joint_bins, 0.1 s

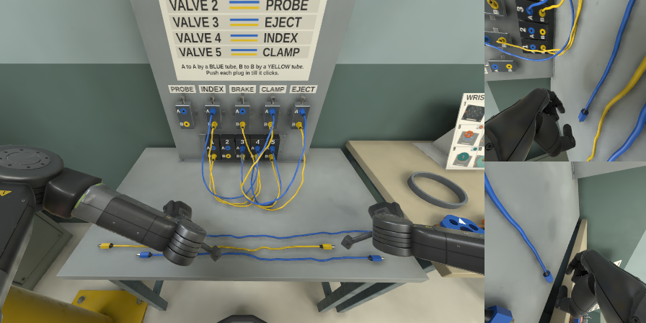R joints 95 76 -124 127 14 -86 59, 387 -464 44, -5 -72 -70, 100 -7 0, 13, tips 17 28 106, 17 67 108, 6 44 74, -10 40 66, -22 39 59. L joints 95 32 -126 129 31 -107 82, 399 231 45, 11 71 -69, -99 15 0, 13, tips 17 -27 106, 17 -67 108, 6 -44 74, -10 -40 66, -22 -39 60. Torso joints 264. Base. Head 0 38. Camera 110 -1 562, 75 0 -66, 0 -100 0

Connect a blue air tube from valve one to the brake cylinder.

125 126 127 125 126 129 131 34 128 128 128 128 128 128 128 128 128 128 128 128 128 128 128 125 126 127 126 125 128 130 36 128 128 128 128 128 128 128 128 128 128 128 128 128 128 128 128 128 128 128 128 128
